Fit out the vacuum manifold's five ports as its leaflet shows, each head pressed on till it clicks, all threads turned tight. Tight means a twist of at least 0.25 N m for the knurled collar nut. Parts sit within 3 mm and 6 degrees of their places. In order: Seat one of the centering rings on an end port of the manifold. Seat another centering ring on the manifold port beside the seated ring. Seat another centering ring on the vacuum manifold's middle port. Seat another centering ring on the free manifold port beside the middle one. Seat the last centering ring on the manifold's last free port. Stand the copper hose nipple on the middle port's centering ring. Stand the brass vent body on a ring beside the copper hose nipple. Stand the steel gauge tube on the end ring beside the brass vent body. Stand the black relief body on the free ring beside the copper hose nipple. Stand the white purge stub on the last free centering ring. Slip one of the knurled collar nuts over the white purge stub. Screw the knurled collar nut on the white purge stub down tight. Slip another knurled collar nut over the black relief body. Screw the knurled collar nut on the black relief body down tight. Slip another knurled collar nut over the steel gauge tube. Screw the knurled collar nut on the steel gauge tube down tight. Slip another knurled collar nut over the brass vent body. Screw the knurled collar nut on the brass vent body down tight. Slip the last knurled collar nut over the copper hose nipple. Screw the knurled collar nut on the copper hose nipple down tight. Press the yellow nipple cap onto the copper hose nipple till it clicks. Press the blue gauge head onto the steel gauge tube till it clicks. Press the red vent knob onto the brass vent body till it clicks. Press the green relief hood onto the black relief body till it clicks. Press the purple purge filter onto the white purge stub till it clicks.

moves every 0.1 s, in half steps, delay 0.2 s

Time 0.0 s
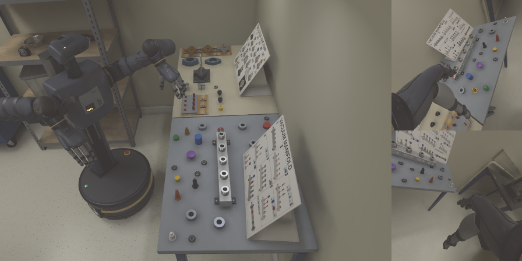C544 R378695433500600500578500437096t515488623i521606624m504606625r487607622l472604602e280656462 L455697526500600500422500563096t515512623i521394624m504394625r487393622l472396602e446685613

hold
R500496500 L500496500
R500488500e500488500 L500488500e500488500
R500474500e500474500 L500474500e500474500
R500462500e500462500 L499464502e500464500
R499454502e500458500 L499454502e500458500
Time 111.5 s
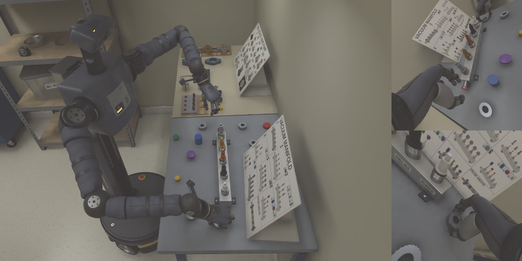C544 R504758390500600500598500519038t515519624i524572626m506573625r490540563l479539557e402704382 L501724521500600500436500577032t515477624i524430626m507430625r490460566l478461560e466669618

R506418522502510501500
R509408534500514500500t502518496m499491498r500501497l500500498
R510406543500516500500e521462496
R514412555500518500500
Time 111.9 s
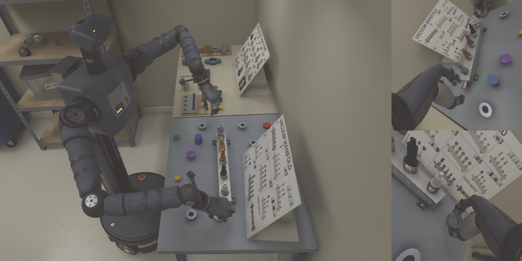C544 R505745393500600500599500515038t515519624i524571625m507572625r490540559l479540554e402700381 L501724521500600500436500577032t515477624i524430626m507430625r490460566l478461560e466669618

R518422566500522500500r500501499l500501499
R521444578502524501500
R522466581500526503500
R518496563499520502500r499501499l500501499
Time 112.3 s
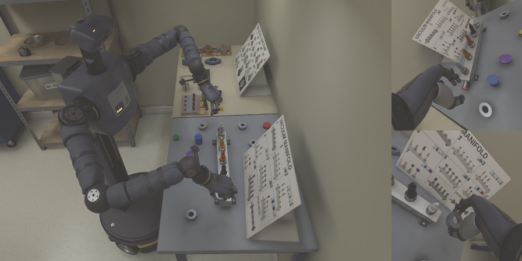C544 R508726405501600500600499500038t516519624i524571625m506572625r490541557l479540552e408693381 L501724521500600500436500577032t515477624i524430626m507430625r490460566l478461560e466669618

R512516541500514500500
R504518518
hold
R500500500
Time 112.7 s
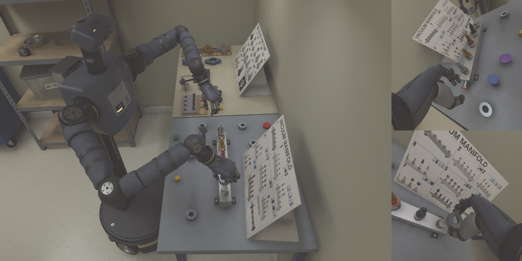C544 R512723418500600500599500485038t516519624i524571625m506572625r490542556l478542551e417693387 L501724522500600500436500577032t515477624i524430626m507430625r490460566l478461560e466669618

hold
hold
hold
R500514497498500499500
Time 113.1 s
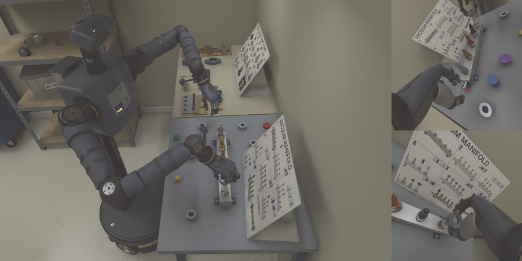C544 R512724419500600500599500484038t516519624i524571625m506572625r490542556l478542551e417694387 L501724521500600500436500577032t515477624i524430626m507430625r490460566l478461560e466669618

R500528497496500499500
R500540500
R500544503496500499500
R499542502e494512501
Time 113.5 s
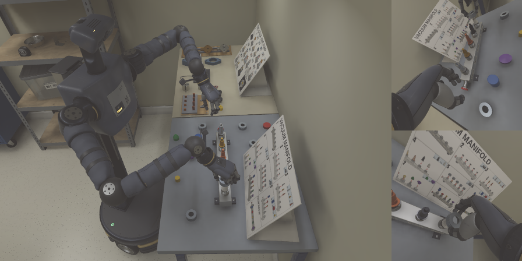C544 R512727419500600499599500484038t516519624i524571625m506572625r490542556l478542551e417695387 L501724521500600500436500577032t515477624i524430626m507430625r490460566l478461560e466669618

R500536500497500498500
R498530499
R499522502500502500500
R500510500502512501500
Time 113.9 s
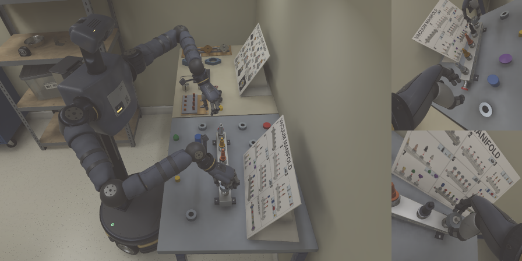C544 R512736419501600496599499484038t516519624i524571625m506572625r490542556l478542551e416698388 L501724521500600500436500577032t515477624i524430626m507430625r490460566l478461560e466669618

R498502499503524500500
R498500499504530498500
R498502499503532500500
R498500499503532500500
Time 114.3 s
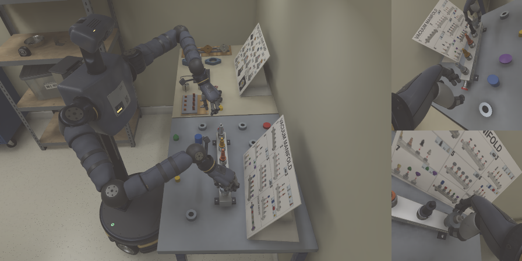C544 R512739419500600497597499475038t516520624i524572625m506573626r490542556l478542551e416700389 L501724522500600500436500577032t515477624i524430626m507430625r490460566l478461560e466669618

R498500499503528500500
R500500500503516500500
hold
R498500499500502500500
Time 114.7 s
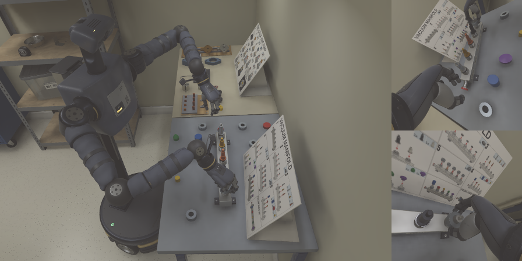C544 R512739419501600499589499454038t516520624i524572625m506573626r490542556l478542551e419701392 L501724522500600500436500577032t515477624i524430626m507430625r490460566l478461560e466669618

hold
hold
Rt501513498i499493499m500492498r500501500
Rt500504500i499498500m500497500
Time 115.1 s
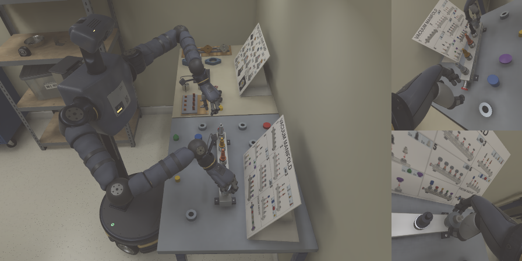C544 R512739419501600500587500451038t516520624i524572625m506573626r490542556l478542551e419702392 L501724522500600500436500577032t515477624i524430626m507430625r490460566l478461560e466669618

Rt500499500i500501500m500501500r500499500
Rt500498500i500502500m500502500r500499500
Rt500497500i500503500m500503500
Rt500496500i500504500m500504500
R500500500t500489500i500512500m500512500r500500503l500498504
Rt500488500i500513500m500513500r500499504l500499503
Rm500509499r500499507l501498506
